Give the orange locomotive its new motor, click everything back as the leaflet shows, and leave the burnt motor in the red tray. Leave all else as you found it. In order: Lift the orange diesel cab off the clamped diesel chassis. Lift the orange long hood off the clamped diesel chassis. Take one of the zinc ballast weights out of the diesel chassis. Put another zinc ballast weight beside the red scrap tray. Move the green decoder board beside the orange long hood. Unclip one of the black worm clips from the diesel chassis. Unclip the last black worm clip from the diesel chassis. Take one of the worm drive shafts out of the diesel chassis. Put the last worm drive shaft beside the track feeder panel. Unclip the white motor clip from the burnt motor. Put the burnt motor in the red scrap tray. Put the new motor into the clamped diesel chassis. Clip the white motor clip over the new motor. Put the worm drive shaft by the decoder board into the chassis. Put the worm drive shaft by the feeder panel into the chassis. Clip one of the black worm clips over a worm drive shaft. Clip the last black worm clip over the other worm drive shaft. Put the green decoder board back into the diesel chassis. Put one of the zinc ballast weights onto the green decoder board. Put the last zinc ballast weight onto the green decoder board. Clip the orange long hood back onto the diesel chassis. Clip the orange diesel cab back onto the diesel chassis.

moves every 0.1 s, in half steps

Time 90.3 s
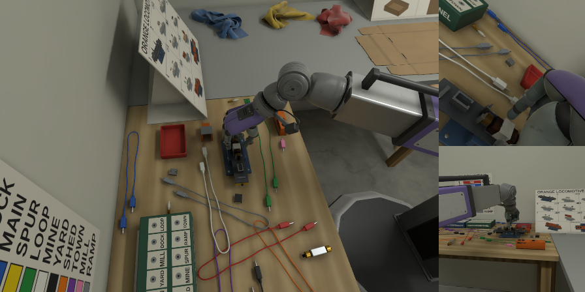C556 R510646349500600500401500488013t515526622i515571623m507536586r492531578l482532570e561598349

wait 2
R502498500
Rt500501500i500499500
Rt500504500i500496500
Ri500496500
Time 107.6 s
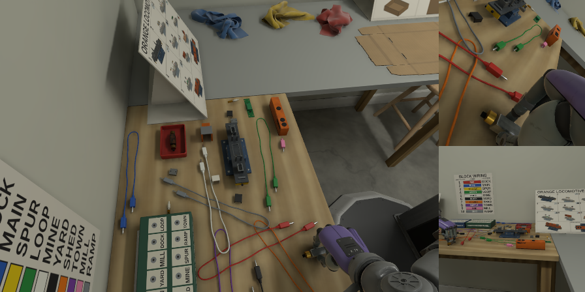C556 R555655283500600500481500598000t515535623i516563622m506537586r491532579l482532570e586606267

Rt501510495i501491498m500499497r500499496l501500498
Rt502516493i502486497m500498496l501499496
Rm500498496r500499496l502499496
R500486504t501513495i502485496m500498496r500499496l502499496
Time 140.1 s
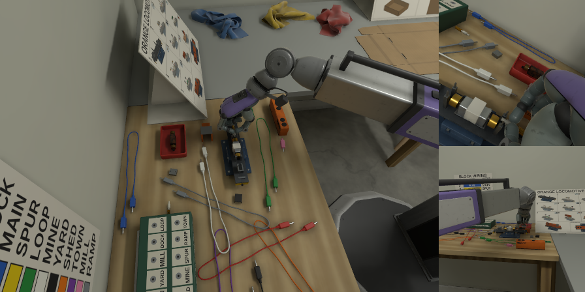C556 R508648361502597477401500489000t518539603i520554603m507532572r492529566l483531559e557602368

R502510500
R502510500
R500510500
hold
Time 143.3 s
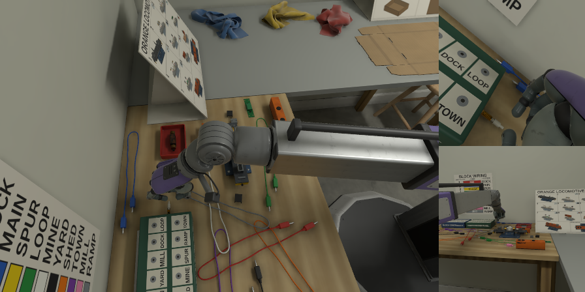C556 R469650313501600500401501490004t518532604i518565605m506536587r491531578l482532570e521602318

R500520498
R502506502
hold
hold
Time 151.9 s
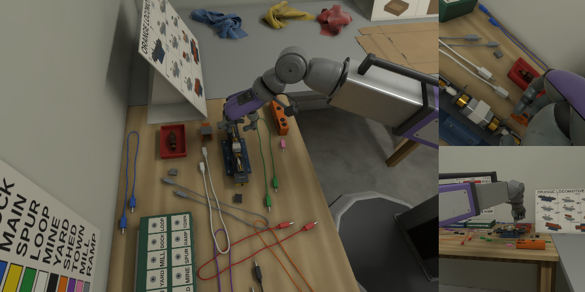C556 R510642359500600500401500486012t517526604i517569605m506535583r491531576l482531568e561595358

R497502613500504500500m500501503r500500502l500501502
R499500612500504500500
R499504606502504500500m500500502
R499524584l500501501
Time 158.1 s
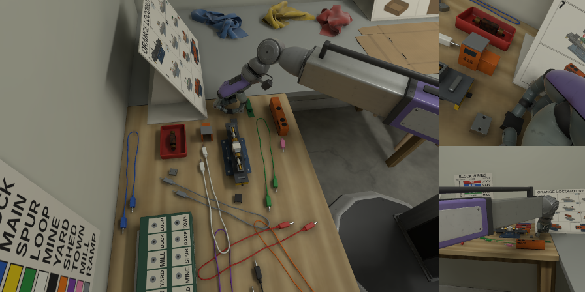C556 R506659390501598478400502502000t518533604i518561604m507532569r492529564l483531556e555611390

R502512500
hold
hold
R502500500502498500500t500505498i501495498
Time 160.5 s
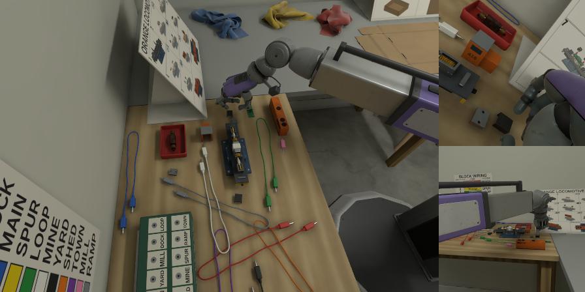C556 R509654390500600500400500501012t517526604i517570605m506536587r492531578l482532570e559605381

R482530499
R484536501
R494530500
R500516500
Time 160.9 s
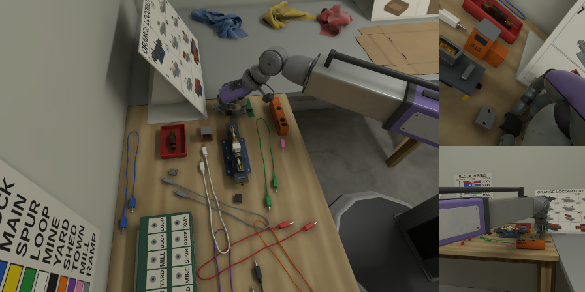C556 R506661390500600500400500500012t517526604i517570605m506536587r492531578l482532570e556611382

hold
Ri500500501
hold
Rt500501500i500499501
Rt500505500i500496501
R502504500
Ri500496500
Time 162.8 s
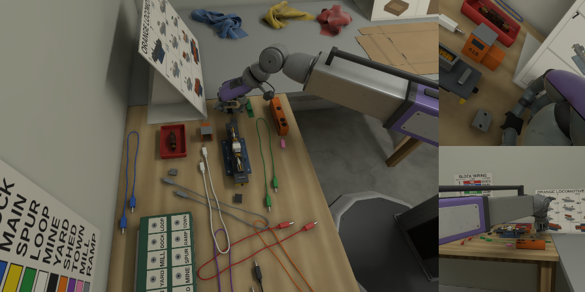C556 R506657390500600500400500500000t517533604i519561603m506533580r492530573l484531564e556607381

R503420484500498500500t501510495i501491496m501499496r500499496l501499496
R504426453500494500500m501499496r500499496
R506438423500492500500m500499496r500499496
R508448407500492500500m500499496r500499496l500501499
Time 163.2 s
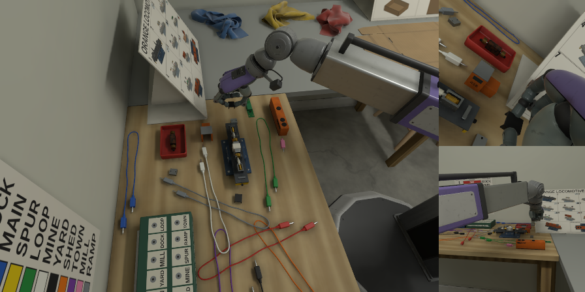C556 R507644383500600500400500498000t517533604i519562604m507532576r492529569l484530560e557595374

R508458409500492500500
R506500431500494500500m500500497r500500496l500501499
R503542460500496500500
R501556484498498500500
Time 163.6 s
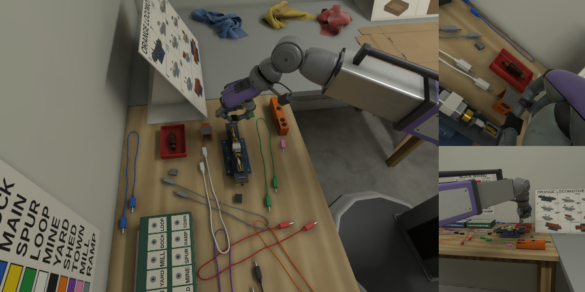C556 R508640367500600501400500493000t517533604i519561604m507531572r492528566l483531558e559595362

R501544494m500501498r500500497l500500499
R502524500
hold
hold
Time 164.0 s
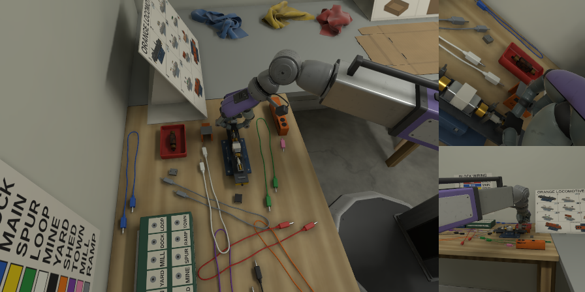C556 R508648366500600500400500492000t517533604i519561604m507532570r492528564l483531556e559600362

hold
R500498502t502514492i502487492r499501499
R500500502t502515491i502486491
R500502500t502517490i503485491
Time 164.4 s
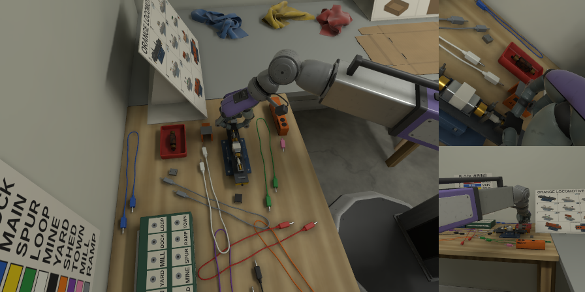C556 R508648366500600500400500492000t518533604i523561603m507532570r492529564l483531556e559600362

R500504500
R500508500
R502514500
R502516500
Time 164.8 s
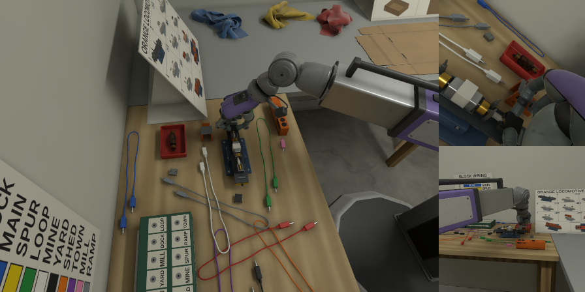C556 R508650366500600500400500492000t517534604i521561603m507532570r492529564l483531556e559601362

R500518500
R500522500
R502520500
R500520500
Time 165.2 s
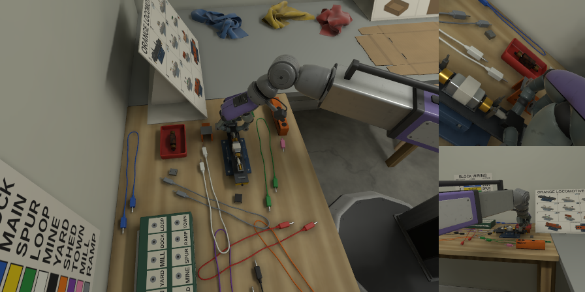C556 R508652366500600500400500492000t517534603i521562603m507532570r492529564l483531556e559603362

hold
Rt502515492
hold
R500514500t501512494i500488494r500500499
R500508498t500504498i500496498
R500502500t500499500i501500500r499500500
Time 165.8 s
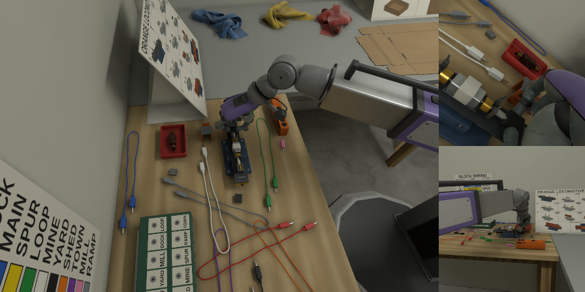C556 R508652366500600500400500492000t517534603i519562603m507532570r492529564l483531556e559603362

R500502500i502500500r499500500
R500502500i501500500r500501500
Rt500499500i500501500r500500499
Rt500496500i500503500r500500499
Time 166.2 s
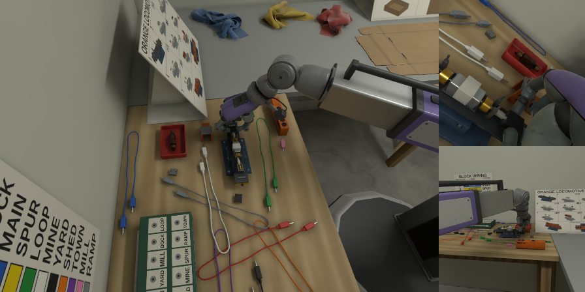C556 R508652366500600500400500492000t518533603i520563603m507532570r492529565l483531556e559603362

Rt499492501i499506502m500501505r500500503l500500503
R500496500t499492501i498506502m500502509r500499506l500500508
R502474500t500496501i498503502m500502509r500502509l500500506
R503456494502502500500i498501501m499503509l500501509
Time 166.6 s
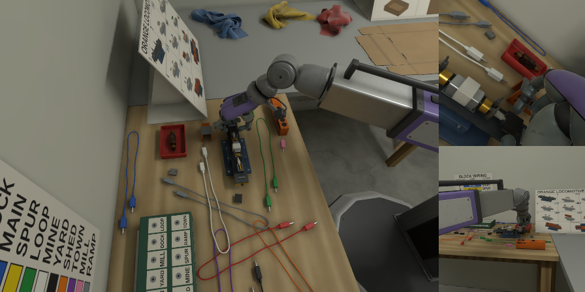C556 R508651366500600500400500492011t517525604i519569605m507533576r492528569l482530561e559602362

R505454463506504500500t501501500m499502508r499502505
R508466429512508499500t500501500m500502507r499501505l500502507
R512480403518510501500m500501504r500501503l500502504
R515492392520512500500l500501502
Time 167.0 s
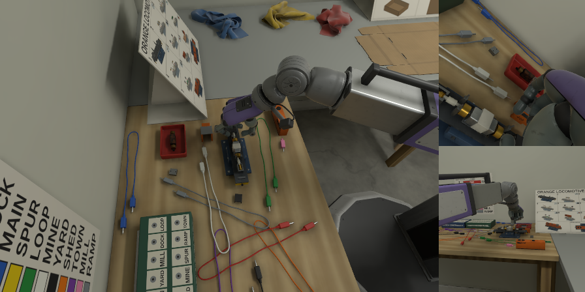C556 R509643353500600508400501498012t517526604i518570605m506536586r491531578l482532569e561596347

R515498388520512500500m500500501l500500502
R513498389520512500500l500500501
R513498387520512498500
R513502393520512498500
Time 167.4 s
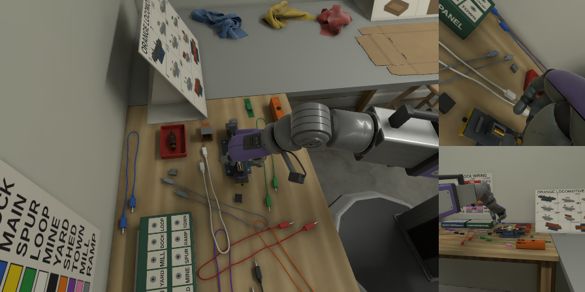C556 R512643330502597523400500507012t517526604i518570605m506536587r492532578l482532570e564596319

R511526417516508499500
R507548445510506499500
R504552474
R501542492
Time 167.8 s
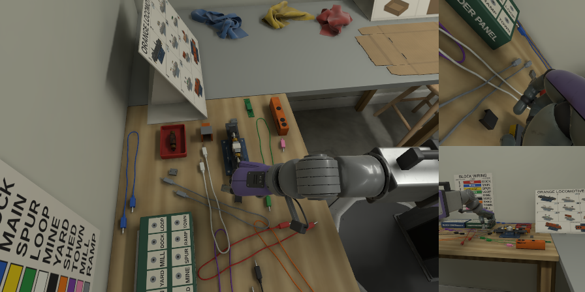C556 R514651317504595531401500512012t517526604i518570605m506536587r492532578l482532570e565603304

R500524500
hold
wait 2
R502498502
hold
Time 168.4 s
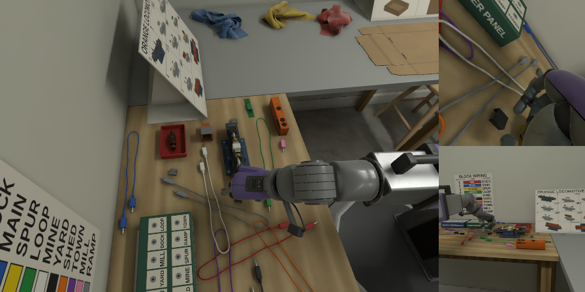C556 R514654317504595531401500512012t517526604i518570605m506536587r492532578l482532570e565606304

hold
R500498504
hold
hold
hold
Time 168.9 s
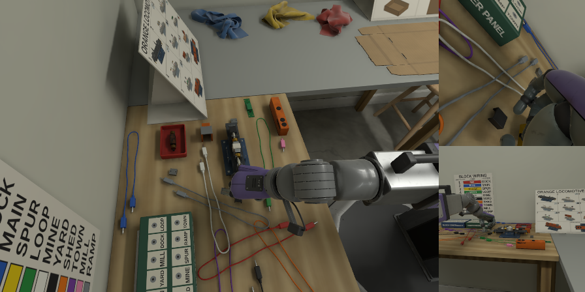C556 R514654318504595530401500512012t517526604i518570605m506536587r492532578l482532570e565606304

R492516501
R482530501
R484536501500498500500
R494530502
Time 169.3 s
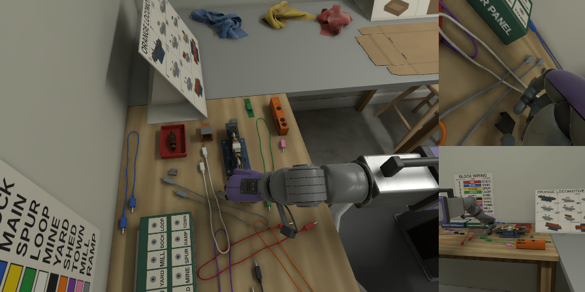C556 R511659318504595531401501511012t517526604i518570605m506536587r492532578l482532570e562610304

R500516502
hold
hold
Rt500504500i500497500
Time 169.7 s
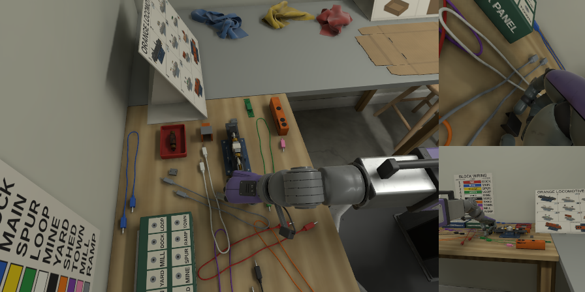C556 R511661318503595531401500511012t517526604i517569605m506536587r492532578l482532570e562612305

Rt500505500i500496500
hold
Rt500503500i500496500
Ri500496500
hold
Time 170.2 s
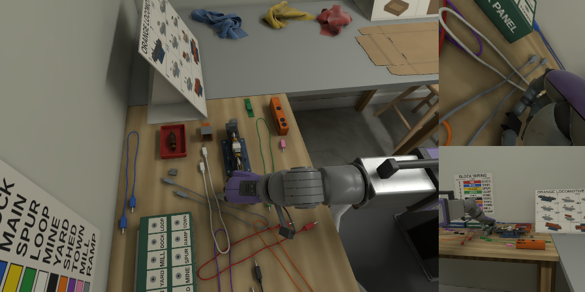C556 R511661318503595531401500511005t517531604i518566604m506536587r492532578l482532570e562612305

Rt500502500i500496500
Rt500502500i500496500
Rt500503500
Rt500500499i500499500
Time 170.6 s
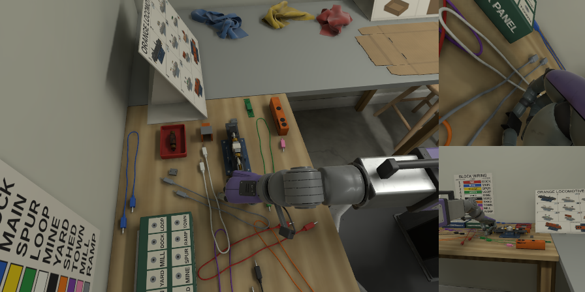C556 R511661318503595531401500511002t517533604i518563604m506536587r492532578l482532570e562612305

Rt501504497i501495498m500499496r500499496l501500497
Rt502508495i502491496m500498496l502499496
R502490500i502491496m500498496r500499496
R502466500t501510496i502490496m500498496r500499496l502499496
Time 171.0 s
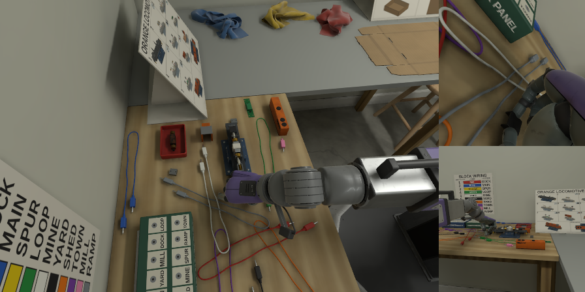C556 R511660318503595530401500511000t518533603i519562603m507534583r492531575l483531567e562611305

R502438502t500509496i501492497m500498496r500499496l501499496
R502418504t500506498i500496499m500499496r500499496l501499496
R504420522500494500500t500505497m500499496r500499496l501499496
R505438556500482500500t501506497i501495498m500499496r500499496l501500497
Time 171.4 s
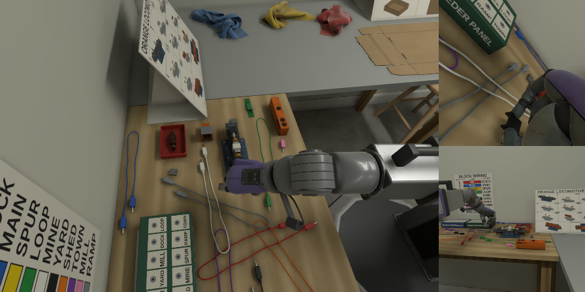C556 R511646319503595531400500509000t517533604i519562605m507533578r492529570l483530562e563599306

R507466580500476500500t501507496i501493496m500499496r500499496
R509496582500476500500t501508496i501492496m500499496r500499496l500501498
R507518560500482500500t501509495i501491495m500500496r500499496
R502532530t501510495i502490495l500501498
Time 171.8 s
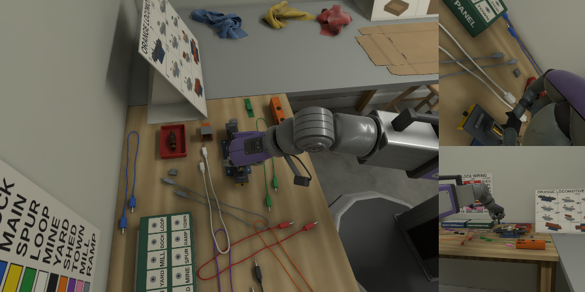C556 R512643334498595531400500493000t518533604i518562604m507532573r492528566l483530558e565597322

R500530506m500500497r499500497
R502516500t501509496i502492496m500501498
Rt501505497i501495498
Ri500496498r500501498
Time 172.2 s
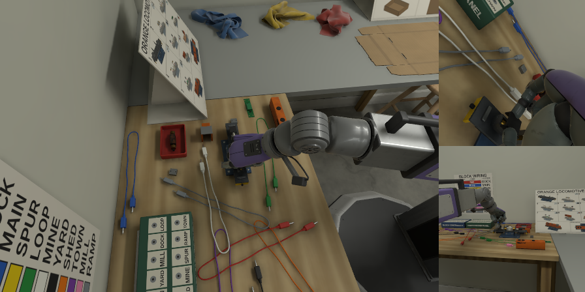C556 R512647335498595531400500492000t518533604i519562604m507533570r492528565l483531557e565601323

Rt500504498
hold
hold
R500500500
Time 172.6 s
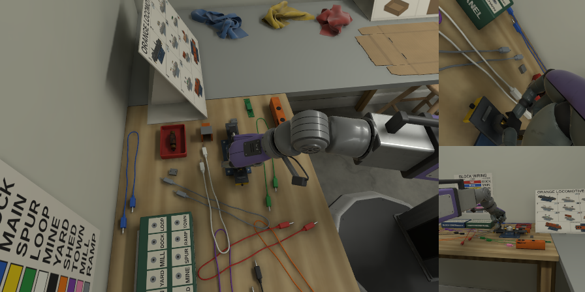C556 R512647335498595531400500492000t518533604i518562605m507533570r492529564l483531556e565601323

hold
hold
hold
Rt500506497i501493497
R500500502t501507496
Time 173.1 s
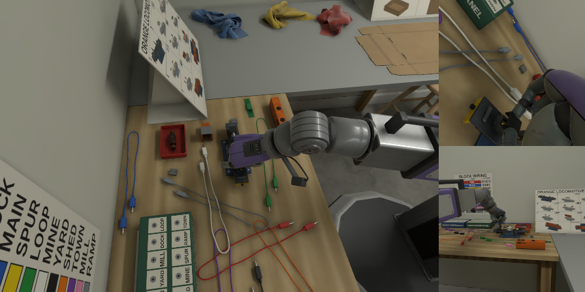C556 R512648335498595531400500493000t517533604i518562605m507533570r492529564l483531556e565601323

R500506502t501508496i502492496
R500514502
R502516502
R502516500
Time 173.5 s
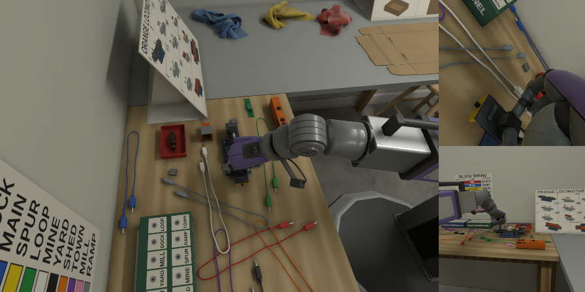C556 R512650335498595531400500493000t517534604i519562604m507533570r492529564l483531556e565603323

R502516500500498500500
R500520500t502509496i501491495
Rt502511496i501489495
R500516502500500500500t502512495i502488495
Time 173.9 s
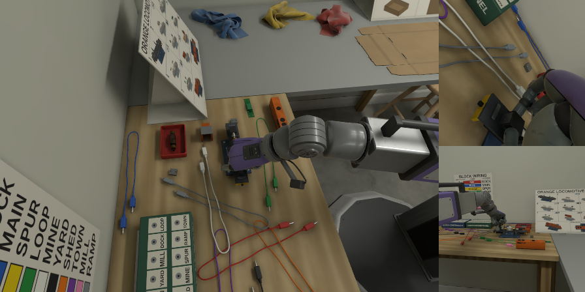C556 R512651335497595531400500492000t517534603i519562603m507533570r492529564l483531556e565604323

Rt503514494i503487494
Rt503515493i503485493
R500512500t502512495i501487494
R500508500t500504499i499495498r500500499
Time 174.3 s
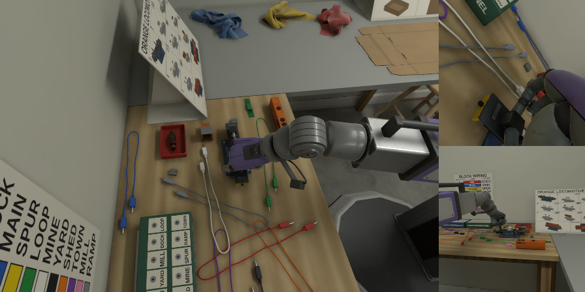C556 R512651335497595531400499492000t517534603i521562603m507533570r492529564l483531556e566604323

R500502500t500499500i500501500r499500500
R500502500r499500500
Rt500498500i499501500r500500499
Rt500498500r500500499
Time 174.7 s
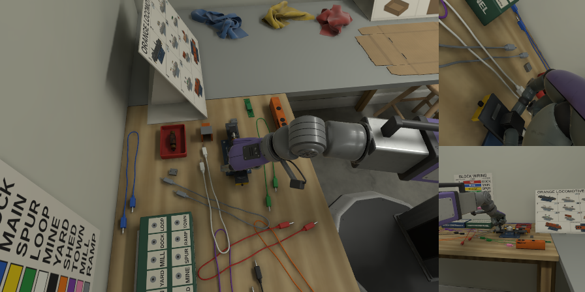C556 R512652335497595531400500492001t516532603i520564603m507533570r492529564l483531556e566604323

Rt500496500i499503500
Rt500493501i499506501m500500505r500500503l500499504
R500494500i498506501m500501510l500500505
R502472500t501497501i499503501m500502511r499502509l500500509
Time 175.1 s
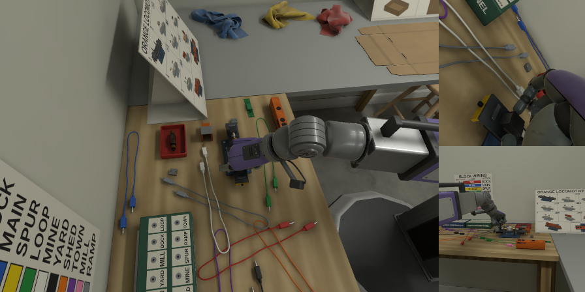C556 R512651335497595531400500492009t516526604i518569604m507533575r492529567l483530559e565604323

R502452506m500503510l500501506
R508446529496500500500m499502507r500501504l500500506
R513454559492498499500r500501503l500500504
R519476587488498499500m500501503r500501503l500500504
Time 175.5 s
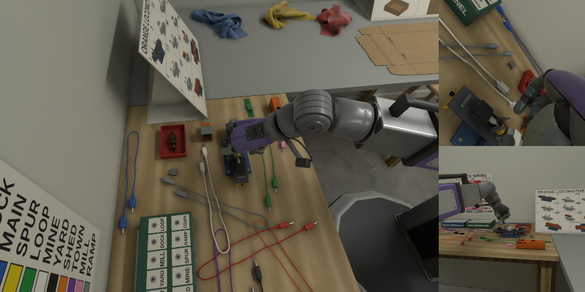C556 R513641343498596527400500491012t518526604i518570605m506535585r492531575l482531567e566596329

R523496606486498499500
R526506614484498497500m500501501r500500502l500501502
R526508614484498497500
R526508616484498499500r500500501l500501502
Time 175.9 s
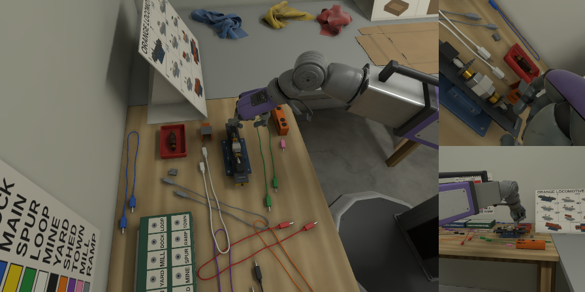C556 R519643366498599515401500489012t518526604i518570605m506536587r492531578l482531569e569595353

R528508616484498499500
R526508614486498497500
R525512610486498497500
R522522600486498497500
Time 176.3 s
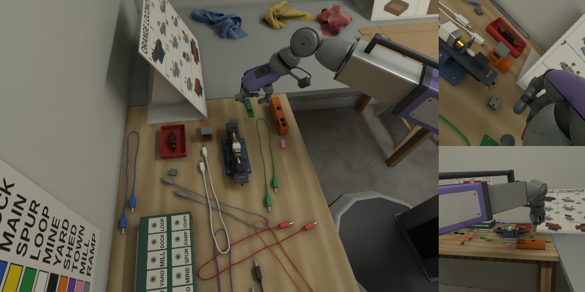C556 R523645387499600505401500488012t518526604i518570605m506536587r492531578l482532570e572597378

R519532583490498499500
R512540549494500500500
R505540516
R502524500
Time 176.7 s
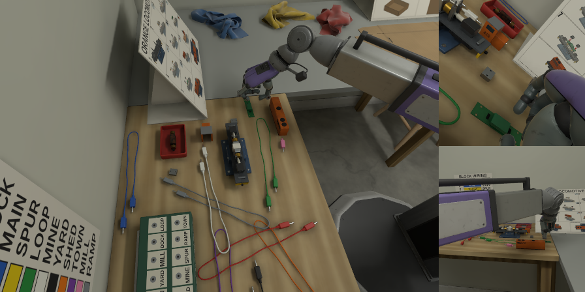C556 R526653398500600499401500487012t518526604i518570605m506536587r492531578l482532570e573604391

hold
hold
R500498500
R498502500
R490514499
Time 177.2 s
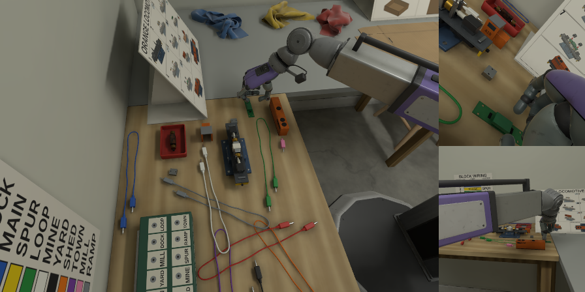C556 R526654398500600500401500487012t518526604i518570605m506536587r492531578l482532570e573605391

R484528497
R486534497
R494530499
R498516498
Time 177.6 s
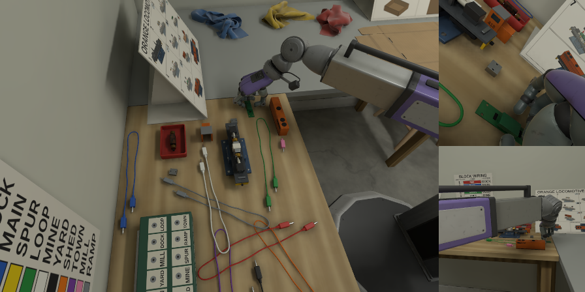C556 R523660398500600500401500487012t518526604i518570605m506536587r492531578l482532570e571610391

hold
R502500500
Ri499500501
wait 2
Rt500504500i500498500
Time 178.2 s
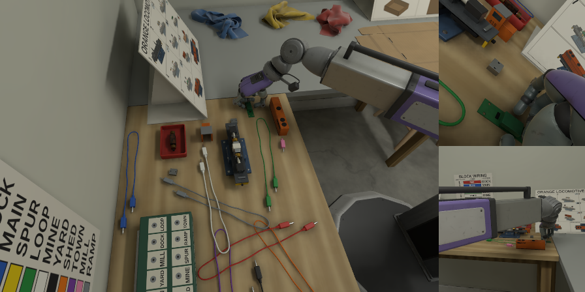C556 R523661398499600500401499487012t518526604i517569605m506536587r492531578l482532570e571611391

Rt500505500i501496500
hold
Rt500503500i501496500
Ri500496500
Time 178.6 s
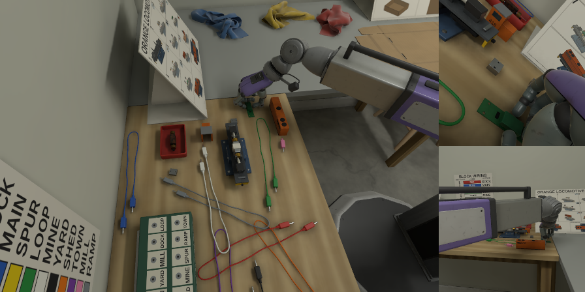C556 R523661398499600500401499487005t518531604i518565605m506536587r492531578l482532570e571611391

Ri500496500
Rt500502500i500496500
Rt500503500i501495499
Rt500501500i500499500
